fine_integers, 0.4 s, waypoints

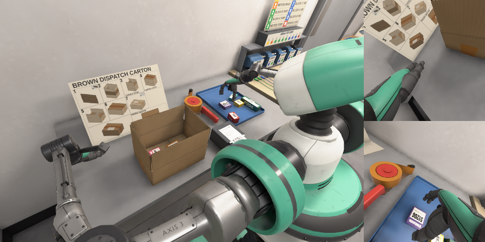R 580 -318 82, -7 15 -99, 100 -2 -7, 84, tips 15 -3 125, 24 96 125, 6 96 125, -10 40 66, -21 39 60. L 461 498 83, -21 10 -97, -90 37 23, 30, tips 55 -104 74, 27 -144 97, 5 -153 102, -17 -145 97, -39 -123 85. Base. Camera -10 469 692, 59 -46 -66, -56 -82 7
57977,-31796,8165,-21408,-20842,-843,8354,1478,-264,12453,2371,9598,12521,589,9583,12542,-988,4019,6579,-2138,3946,5972,46124,49821,8286,16671,-25017,-3079,2981,5524,-10369,7428,2683,-14368,9652,451,-15331,10232,-1744,-14506,9708,-3947,-12298,8486,0,0,0

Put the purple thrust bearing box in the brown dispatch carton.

58050,-32071,2143,-21590,-20795,-794,8330,1487,-221,12450,2368,9613,12519,586,9599,12543,-993,4020,6541,-2103,3947,5945,46101,49858,8278,16670,-25016,-3079,2967,5490,-10348,7480,2678,-14278,9743,451,-15331,10233,-1736,-14546,9677,-3989,-12278,8529,9,-21,1
